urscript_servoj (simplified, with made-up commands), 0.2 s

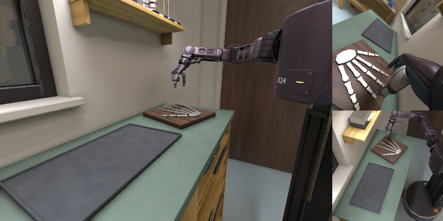R joints 100 97 -94 87 119 -75 -57, 371 -475 165, 1 0 -100, 72 69 1, 41, tips 13 3 105, 13 75 106, 5 37 62, -8 34 55, -18 33 50. Torso joints 630. Base. Camera 456 416 260, -1 -97 -26, -100 1 -2
servoj([1.7483, 1.6991, -1.6400, 1.5103, 2.0764, -1.3013, -1.0019])
rq_move(126)
set_thumb([0.013, 0.003, 0.105])
set_index([0.013, 0.075, 0.106])
set_middle([0.005, 0.037, 0.062])
set_ring([-0.008, 0.034, 0.055])
set_little([-0.018, 0.033, 0.050])
set_torso([0.630])
set_base([0.000, 0.000, 0.0000])

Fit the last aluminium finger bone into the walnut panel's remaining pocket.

halt
